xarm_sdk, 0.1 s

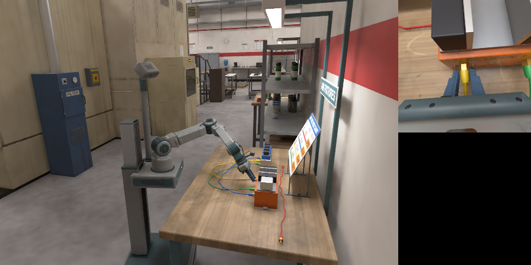R 667 -153 58, 55 -10 -83, -18 -98 0, 20. Base. Camera 505 -1682 800, -10 95 -28, 99 10 -3
arm.set_servo_cartesian([666.8, -153.2, 58.5, -179.8, -34.2, -10.6])
arm.set_gripper_position(154)
base.move(0.0, 0.0, 0.0)

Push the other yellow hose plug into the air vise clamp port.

arm.set_servo_cartesian([666.7, -154.0, 58.3, -179.7, -34.4, -10.7])
arm.set_gripper_position(276)
base.move(-0.2, 0.0, 0.0)
